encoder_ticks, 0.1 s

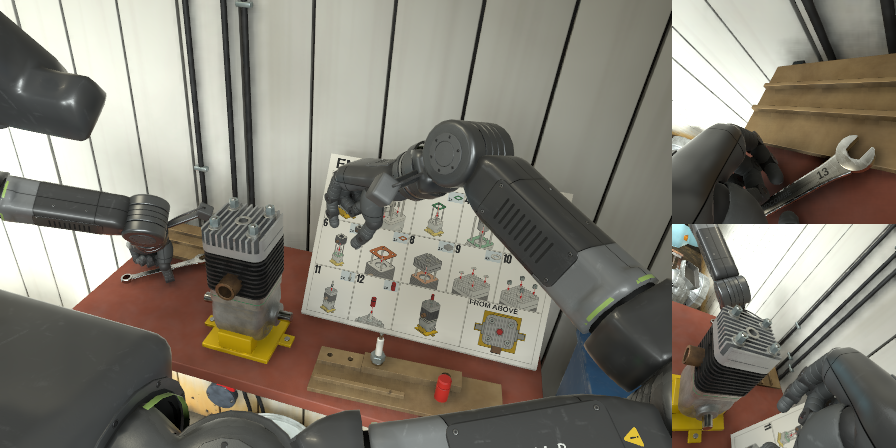R joints 120 69 -89 114 119 -55 -15, 456 -185 272, 13 23 -96, 48 84 26, 16, tips 15 25 124, 15 69 125, 7 43 74, -10 41 66, -21 40 59. L joints 95 38 -104 97 47 -83 115, 586 219 -4, 7 -6 -100, -70 -71 0, 14, tips 17 -26 107, 17 -67 108, 6 -44 74, -10 -40 66, -21 -39 60. Torso joints 185. Base. Camera -108 -326 633, 82 23 -52, 30 -95 5
3418,2837,1040,3347,3397,1420,1872,16,15,25,124,15,69,125,7,43,74,-10,41,66,-21,40,59,3133,2482,865,3154,2587,1108,3359,14,17,-26,107,17,-67,108,6,-44,74,-10,-40,66,-21,-39,60,185,0,0,2048

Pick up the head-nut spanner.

3417,2837,1040,3347,3397,1420,1872,16,15,24,124,15,69,125,6,43,74,-10,41,65,-21,40,59,3131,2483,865,3153,2585,1110,3359,13,18,-27,107,17,-67,108,6,-43,74,-10,-41,66,-21,-39,60,185,0,0,2048
